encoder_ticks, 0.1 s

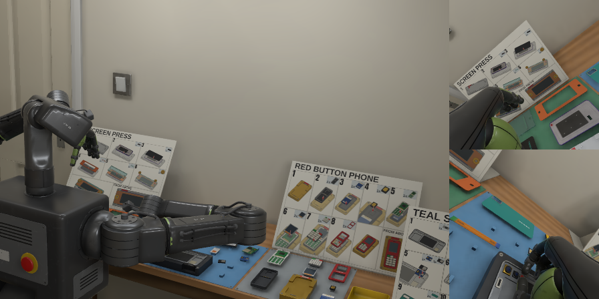R joints 89 42 -96 132 -141 90 -83, 442 -117 22, 15 0 -99, 99 -7 15, 0, tips 19 35 106, 19 56 108, 7 45 66, -10 42 59, -21 41 53. L joints 109 54 -72 108 81 -96 52, 472 235 246, 0 0 -100, -100 0 0, 96, tips 15 12 123, 21 -106 124, 4 -106 125, -13 -107 122, -28 -104 102. Torso joints 276. Base. Camera -855 -837 726, 89 39 -25, 41 -91 6
3057,2526,958,3550,446,3066,1098,0,19,35,106,19,56,108,7,45,66,-10,42,59,-21,41,53,3285,2667,1231,3280,2969,952,2637,96,15,12,123,21,-106,124,4,-106,125,-13,-107,122,-28,-104,102,276,0,0,2048

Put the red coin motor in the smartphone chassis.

3056,2526,957,3549,446,3066,1098,5,19,32,106,19,60,108,7,44,67,-10,41,59,-21,41,54,3285,2667,1231,3280,2969,952,2637,96,15,12,123,21,-106,124,4,-106,125,-13,-107,122,-28,-104,102,276,0,0,2048
